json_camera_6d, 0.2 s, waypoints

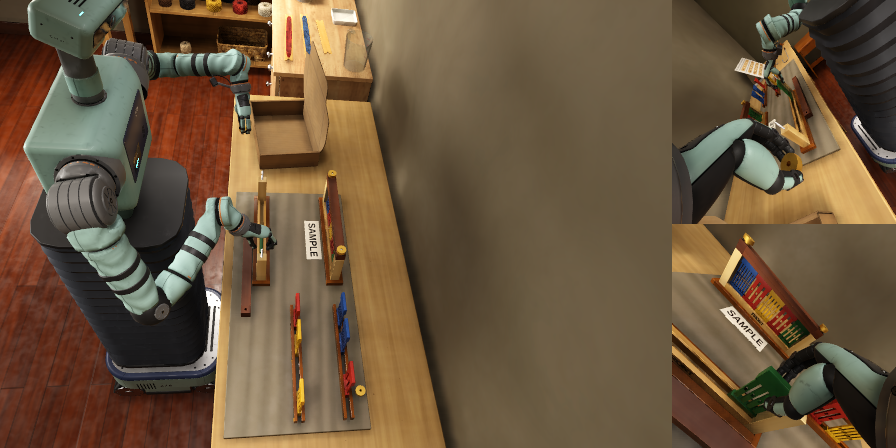R -222 64 1344, -8 61 79, 99 -2 11, 27, tips 12 20 105, 20 59 106, 5 59 105. L -310 -320 1511, -15 61 78, -43 -75 51, 20, tips 13 -23 104, 20 -55 105, 5 -56 105. Base. Camera 2058, 14 -61 -78
{"right": {"position": [-0.222, 0.064, 1.344], "rotation": [-0.084, -0.789, 0.608, 0.993, -0.019, 0.113], "gripper": 0.027, "thumb": [0.012, 0.020, 0.105], "index": [0.020, 0.059, 0.106], "middle": [0.005, 0.059, 0.105]}, "left": {"position": [-0.310, -0.320, 1.511], "rotation": [-0.893, 0.257, -0.369, -0.425, -0.750, 0.507], "gripper": 0.020, "thumb": [0.013, -0.023, 0.104], "index": [0.020, -0.055, 0.105], "middle": [0.005, -0.056, 0.105]}, "base": [0.000, 0.000, 0.000]}

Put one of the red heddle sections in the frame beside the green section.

{"right": {"position": [-0.221, 0.060, 1.337], "rotation": [-0.085, -0.788, 0.609, 0.993, -0.017, 0.116], "gripper": 0.027, "thumb": [0.012, 0.019, 0.105], "index": [0.020, 0.059, 0.106], "middle": [0.005, 0.059, 0.105]}, "left": {"position": [-0.310, -0.320, 1.511], "rotation": [-0.890, 0.261, -0.374, -0.432, -0.745, 0.508], "gripper": 0.006, "thumb": [0.013, -0.038, 0.100], "index": [0.019, -0.048, 0.103], "middle": [0.005, -0.048, 0.102]}, "base": [0.001, 0.000, 0.000]}
